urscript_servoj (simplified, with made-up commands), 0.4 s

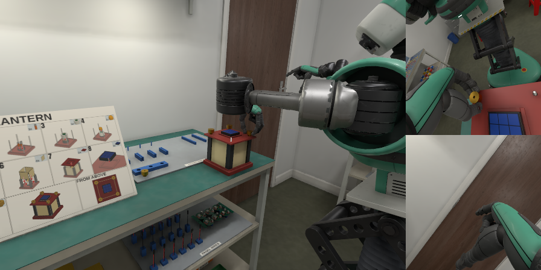R joints 67 96 -48 121 -134 34 -126, 564 -383 329, 65 0 -76, 76 -1 65, 72, tips 16 -12 123, 15 106 123, 6 44 74, -10 40 66, -21 39 59. L joints 97 24 -86 72 124 -102 -101, 474 52 156, 0 -1 -100, 90 44 -1, 20, tips 16 -29 124, 24 -64 125, 6 -64 125, -10 -42 56, -22 -42 51. Torso joints 224. Base. Camera -96 763 416, 74 -61 -30, -63 -78 4
right: servoj([1.1744, 1.6795, -0.8355, 2.1111, -2.3475, 0.5889, -2.1921])
right: rq_move(64)
right: set_thumb([0.016, -0.012, 0.123])
right: set_index([0.015, 0.106, 0.123])
right: set_middle([0.006, 0.044, 0.074])
right: set_ring([-0.010, 0.040, 0.066])
right: set_little([-0.021, 0.039, 0.059])
left: servoj([1.6922, 0.4114, -1.4958, 1.2480, 2.1685, -1.7734, -1.7687])
left: rq_move(202)
left: set_thumb([0.016, -0.029, 0.124])
left: set_index([0.024, -0.064, 0.125])
left: set_middle([0.006, -0.064, 0.125])
left: set_ring([-0.010, -0.042, 0.056])
left: set_little([-0.022, -0.042, 0.051])
set_torso([0.224])
set_base([0.000, 0.000, 0.0000])

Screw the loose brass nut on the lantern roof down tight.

right: servoj([1.1737, 1.6812, -0.8367, 2.1101, -2.3469, 0.5856, -2.1918])
right: rq_move(65)
left: servoj([1.7022, 0.6962, -1.5160, 1.5975, 2.1212, -1.2768, -1.0678])
left: rq_move(183)
left: set_thumb([0.015, -0.025, 0.124])
left: set_index([0.024, -0.068, 0.125])
left: set_middle([0.006, -0.068, 0.125])
left: set_ring([-0.010, -0.042, 0.057])
left: set_little([-0.021, -0.041, 0.052])
set_base([0.000, 0.000, -0.0004])
